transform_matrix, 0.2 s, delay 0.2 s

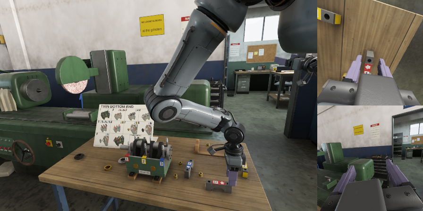R 535 -207 1333, 97 16 19, 14 -98 10, 80. L 234 154 870, -1 1 -100, -98 20 1, 44. Base. Camera -355 419 1370, 96 3 -28, 2 -100 -5
right matrix: -0.205 0.144 0.968 0.535 0.066 -0.985 0.161 -0.207 0.976 0.097 0.192 1.333; gripper: 0.080
left matrix: -0.205 -0.979 -0.007 0.234 -0.979 0.205 0.007 0.154 -0.006 0.008 -1.000 0.870; gripper: 0.044
base: 0.000 0.000 0.000

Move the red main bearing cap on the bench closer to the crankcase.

left matrix: -0.205 -0.979 -0.006 0.235 -0.979 0.205 -0.002 0.153 0.003 0.005 -1.000 0.848
